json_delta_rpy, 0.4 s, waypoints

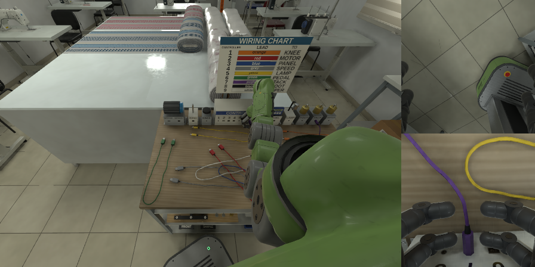R 487 -600 39, -3 2 -100, 51 86 0, 24, tips 19 -20 131, 18 20 131, -18 20 131, -18 -20 131. L 299 498 26, 0 0 -100, 38 -93 0, 126, tips 18 74 147, 18 -74 147, -18 -74 147, -18 74 147. Base. Head -30 50. Camera 100 -40 703, 56 -32 -76, -50 -87 0

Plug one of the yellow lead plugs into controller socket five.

{"right": {"position": {"x": -4.0, "y": 34.9, "z": 26.2}, "rotation": {"roll": -0.5, "pitch": -0.8, "yaw": 8.1}, "thumb": {"thumb_x": 0.0, "thumb_y": -0.5, "thumb_z": -0.1}, "index": {"index_x": 0.0, "index_y": -0.1, "index_z": 0.1}, "middle": {"middle_x": 0.0, "middle_y": 0.4, "middle_z": 0.2}, "ring": {"ring_x": 0.0, "ring_y": -0.2, "ring_z": 0.1}}, "left": {"position": {"x": 0.1, "y": 0.6, "z": -0.4}, "rotation": {"roll": -0.1, "pitch": 0.0, "yaw": 0.0}}, "base": {"forward": -0.3, "left": -0.7, "turn_left": 0.0}}
